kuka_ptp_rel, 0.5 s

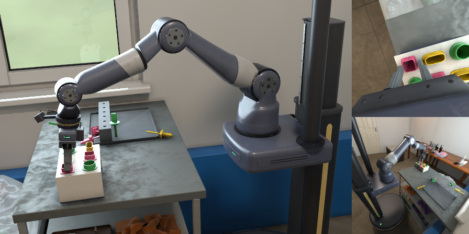R joints -10 63 44 -1 65 10, 707 108 116, 14 1 -99, 0 -100 -1, 42. Torso joints 519. Base. Camera 588 1260 683, -17 -92 -36, -98 20 -4

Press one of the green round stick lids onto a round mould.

PTP_REL {A1 6.17, A2 -7.71, A3 8.57, A4 0.53, A5 0.81, A6 -0.36}
